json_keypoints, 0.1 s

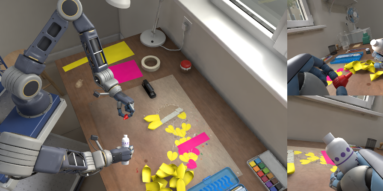R 688 85 836, 12 71 -69, 95 13 30, 0, tips 11 47 94, 17 31 64, 5 29 62, -8 24 57. L 635 201 872, 34 -61 -71, -91 -4 -40, 8, tips 15 -24 91, 15 -52 92, 6 -37 53, -8 -36 47. Camera 887 -334 1794, -19 58 -79, 95 31 0
{"right": {"points": [673.5, -0.5, 919.1, 678.4, 83.9, 833.4, 697.3, 86.5, 839.4], "thumb": [11.4, 46.8, 94.2], "index": [17.0, 30.9, 63.9], "middle": [4.6, 28.9, 62.4], "ring": [-7.5, 24.4, 57.4]}, "left": {"points": [593.9, 274.6, 957.2, 621.6, 200.5, 865.9, 647.5, 201.5, 877.2], "thumb": [14.8, -23.8, 91.1], "index": [14.8, -51.7, 91.8], "middle": [5.5, -37.5, 52.8], "ring": [-8.2, -36.1, 46.8]}}

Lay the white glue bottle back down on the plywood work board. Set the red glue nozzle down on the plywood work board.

{"right": {"points": [677.6, 1.6, 926.8, 676.5, 72.4, 829.4, 695.1, 77.1, 834.7], "thumb": [14.3, 63.2, 84.1], "index": [16.5, 28.6, 57.5], "middle": [5.0, 28.5, 56.6], "ring": [-7.6, 25.5, 54.7]}, "left": {"points": [594.9, 272.4, 955.1, 621.3, 210.3, 855.4, 639.6, 208.6, 863.4], "thumb": [15.1, -33.2, 87.0], "index": [17.4, -41.5, 86.0], "ring": [-8.2, -36.1, 46.7]}}
